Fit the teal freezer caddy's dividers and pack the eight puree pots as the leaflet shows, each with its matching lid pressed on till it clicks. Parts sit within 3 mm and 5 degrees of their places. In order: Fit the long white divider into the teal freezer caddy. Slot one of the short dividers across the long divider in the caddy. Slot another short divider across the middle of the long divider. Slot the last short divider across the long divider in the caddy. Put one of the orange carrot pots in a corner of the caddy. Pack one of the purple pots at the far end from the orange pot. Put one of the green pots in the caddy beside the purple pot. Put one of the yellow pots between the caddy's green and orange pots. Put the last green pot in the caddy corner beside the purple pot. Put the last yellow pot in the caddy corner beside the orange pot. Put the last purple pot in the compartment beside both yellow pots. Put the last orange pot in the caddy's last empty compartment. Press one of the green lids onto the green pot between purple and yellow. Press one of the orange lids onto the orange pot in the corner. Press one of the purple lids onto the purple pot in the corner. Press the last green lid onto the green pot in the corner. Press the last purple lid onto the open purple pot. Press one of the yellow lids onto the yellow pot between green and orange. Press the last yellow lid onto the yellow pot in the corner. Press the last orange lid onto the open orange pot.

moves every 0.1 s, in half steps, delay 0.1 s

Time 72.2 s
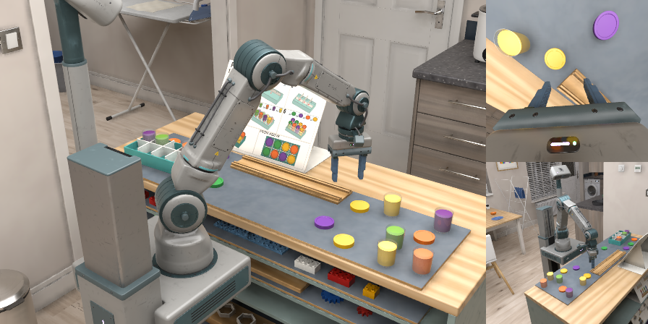C526 R569707633499600500402499482065e505609587

R601504442
R597504443
R583504454
R560504467
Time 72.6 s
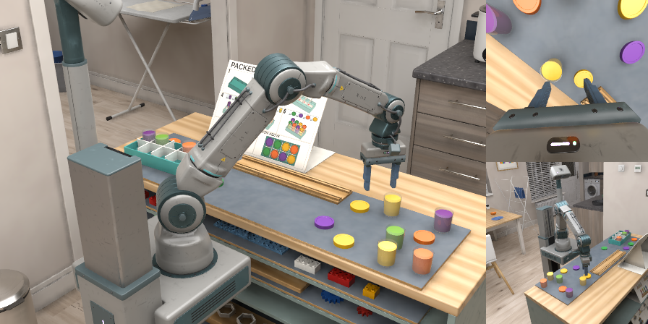C526 R588708621499600500402500483065e515616584

R531502482
R510500493
hold
hold
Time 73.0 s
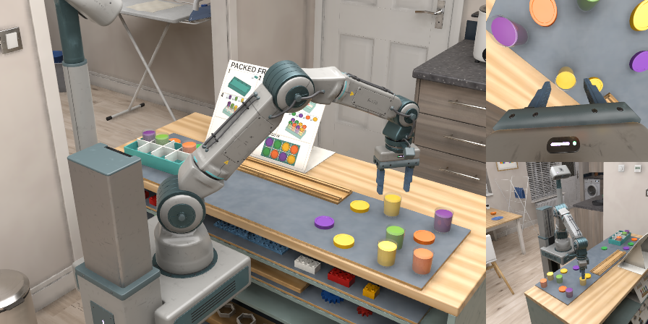C526 R593708619500600500402500483065e518618583

hold
R502516504
R503534507
R503542507
R502536504
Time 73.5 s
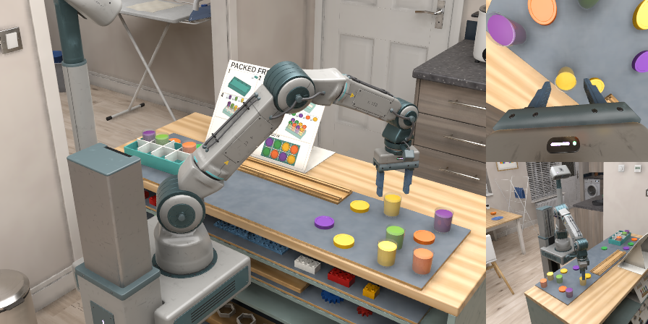C526 R593712620500600500402500483065e520620584

R500520500
hold
hold
R499500498500500500469
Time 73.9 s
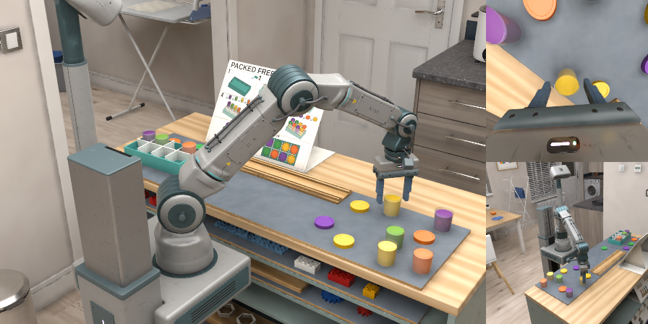C526 R593716620500600500402500483065e521621585

hold
R500500500
hold
hold
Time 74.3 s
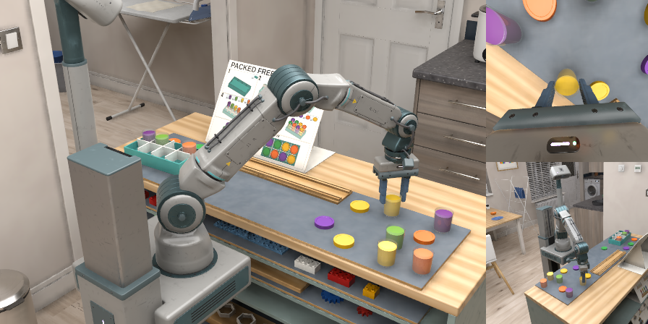C526 R593716620500600500402500483047e521621584

hold
R500492500
R495482502
R471464517
R440454533
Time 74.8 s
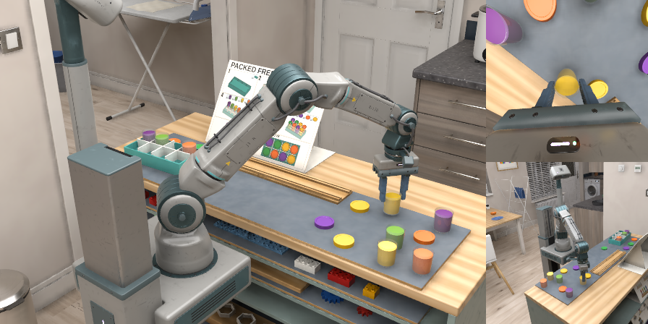C526 R591713621500600500402500483047e518619585

R416458548
R403474552
R398486556
R396488557
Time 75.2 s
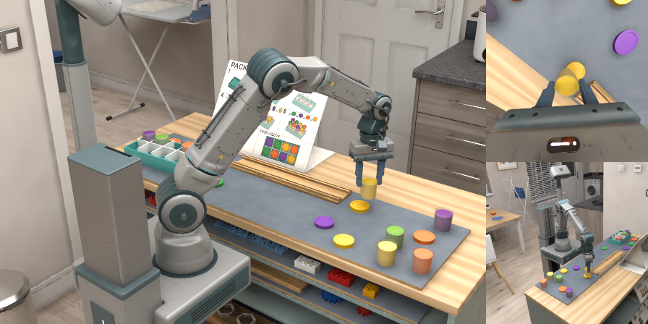C526 R572707632500600500402500483047e506610587

R396486557
R398486556
R398486556
R399486558
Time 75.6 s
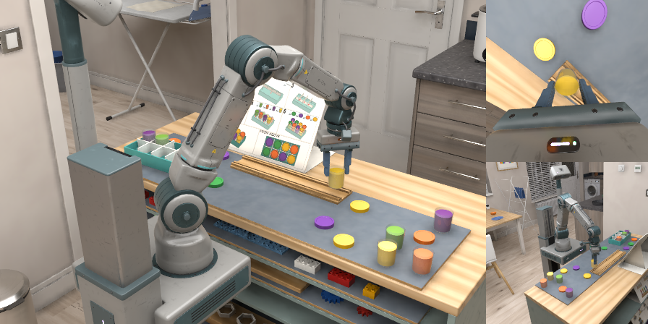C526 R551704643500600500402500483047e494603590

R397486559
R396486557500500500500
R398486556
R398486556
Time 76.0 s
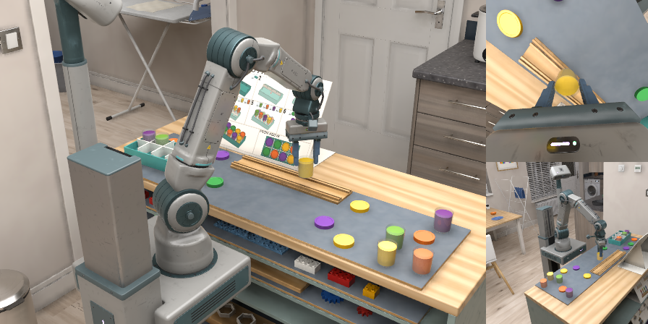C526 R530701655500600500402500483047e484600593

R399488558
R399486558
R398486556
R398486556500500500500
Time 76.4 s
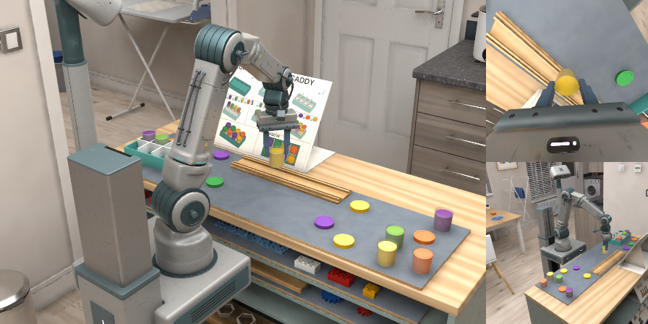C526 R510699667500600500402500483047e478598596

R397488559
R397488559
R399488558
R398486556
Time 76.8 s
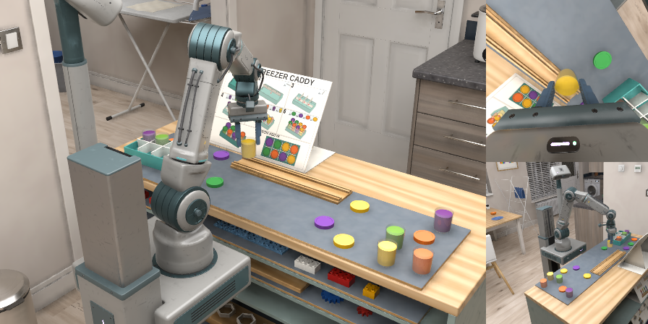C526 R488696679500600500402500483047e473599601

R399486558e491510535
R399486558e492514541
R399488558e487516545
R396490557502500499500e483518549
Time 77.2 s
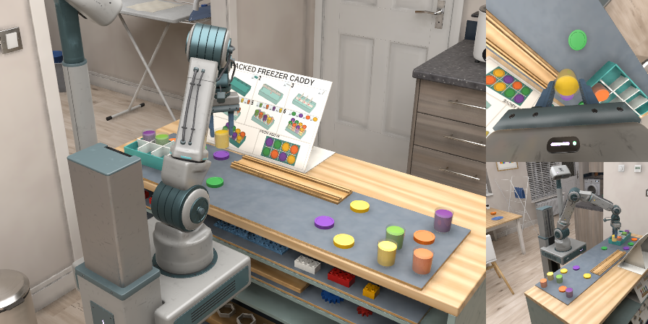C526 R468693691500600500402500483047e471602610

R396492557
R397496559
R399498558
R401502557
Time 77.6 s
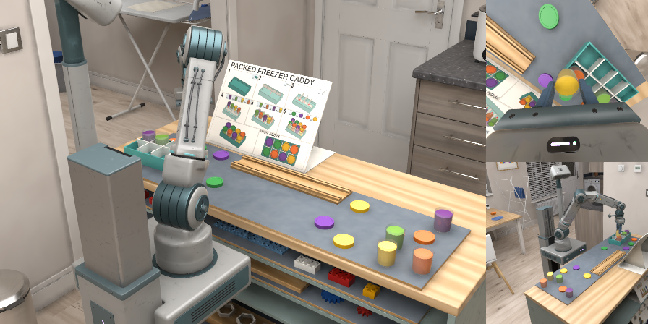C526 R446693703500600500402500483047e467607622

R417508546
R440514533
R469510518
R490504507
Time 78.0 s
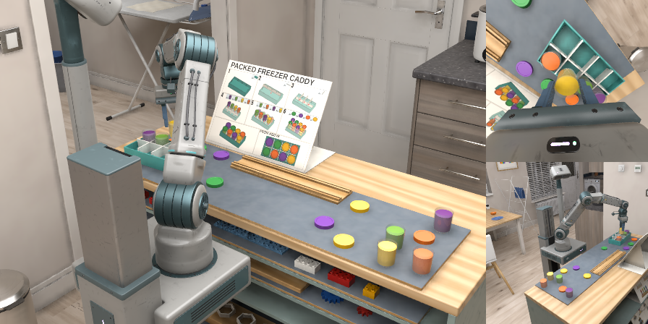C526 R433695711500600500401500483047e462612630

hold
hold
hold
R502526499
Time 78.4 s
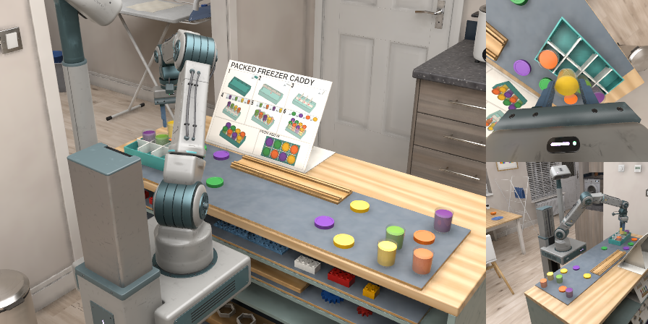C526 R433695711500600500401500483047e462612630

R502554499
R502572499
R500564500
R499544498
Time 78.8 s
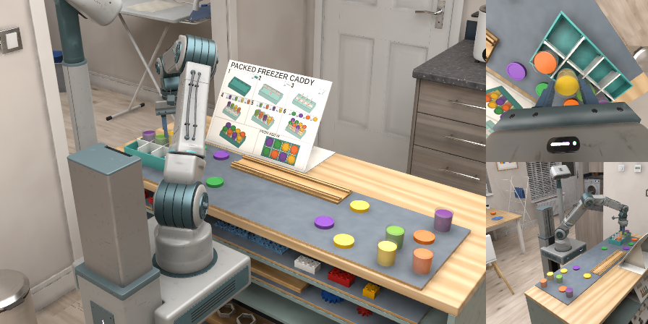C526 R433707711500600500401500483047e462615634

R500524500
R500510500
R502506499500500500518
hold
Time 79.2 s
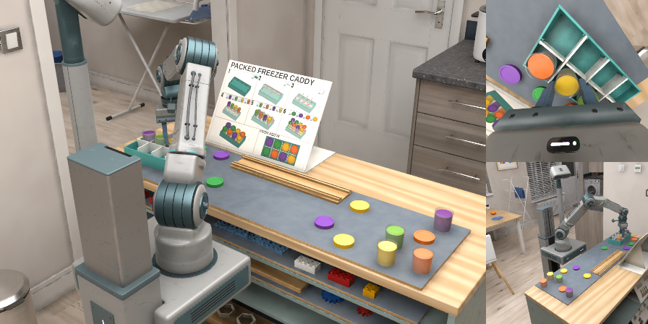C526 R433710711500600500401500483056e462616635

hold
hold
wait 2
R500474500
R505452496
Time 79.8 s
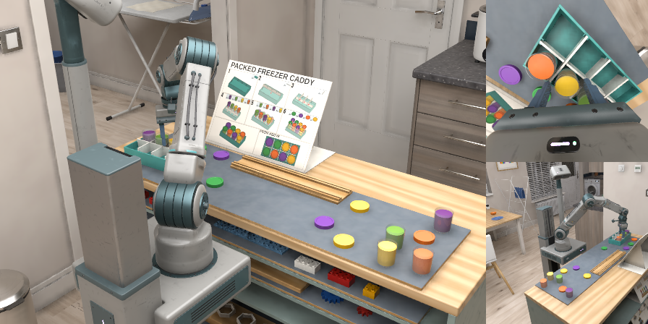C526 R433709711500600500401500483065e462616635

R530448474
R558462448
R580482429
R588496423
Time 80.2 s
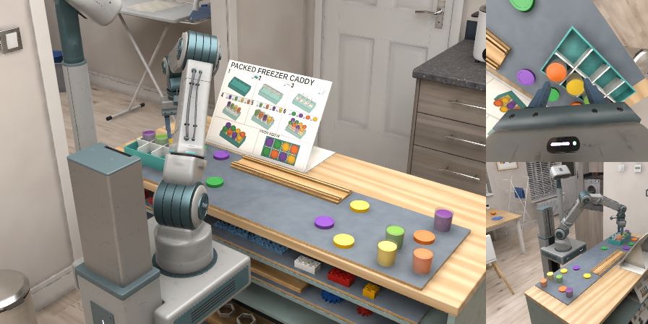C526 R443701702500600501402500483065e466608623

R592504422
R591504420
R591502420
R591504420
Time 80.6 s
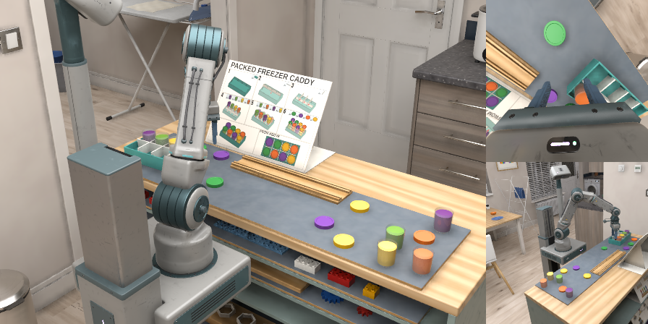C526 R462702686500600501402500483065e469601608

R591504420
R591504420
R591502420498500501500
R591504420
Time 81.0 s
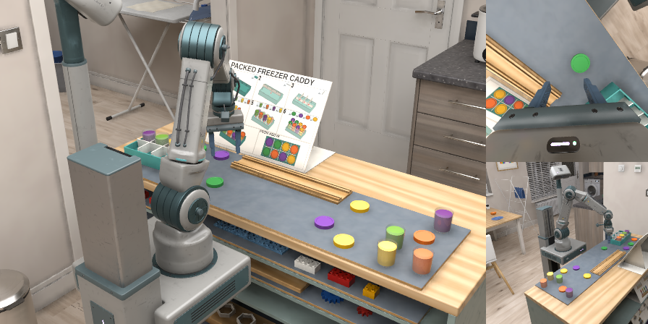C526 R481703669500600501402500483065e469596596

R592504422
R590504421
R590504421
R590504421
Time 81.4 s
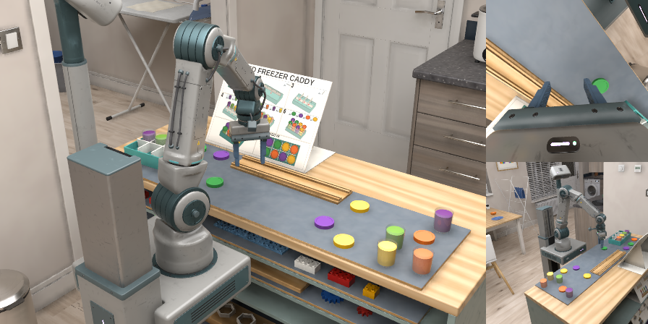C526 R499704653500600500402500483065e468594588

R592504422
R592504422500500500500
R592504422
R590504421
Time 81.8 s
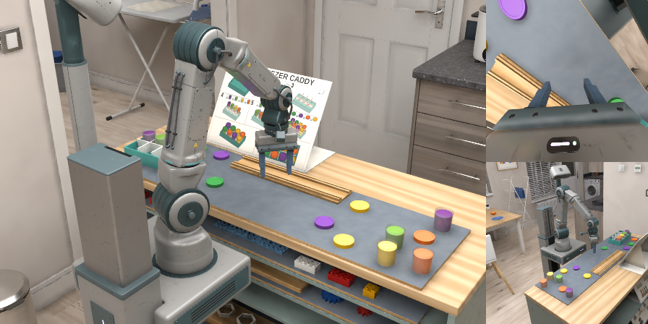C526 R518705637500600501402500483065e470594584

R590504421
R592504422
R592504422e544510485
R592504422
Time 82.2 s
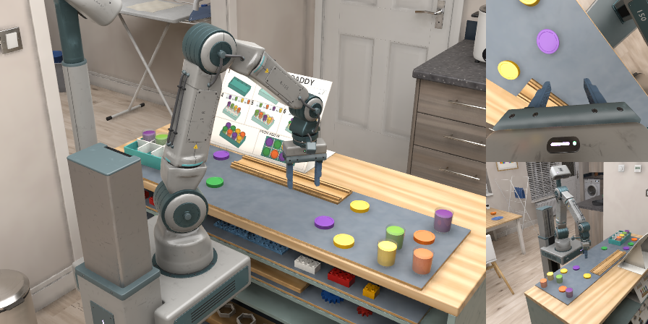C526 R537706621500600500402500482065e477595581

R591504420500500500500
R590504423
R590504423
R590504421
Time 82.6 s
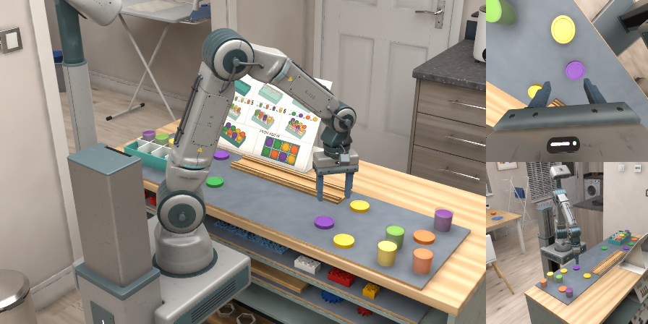C526 R555706604500600500402500482065e487599578

R591504420
R592504422
R592504422
R587504426
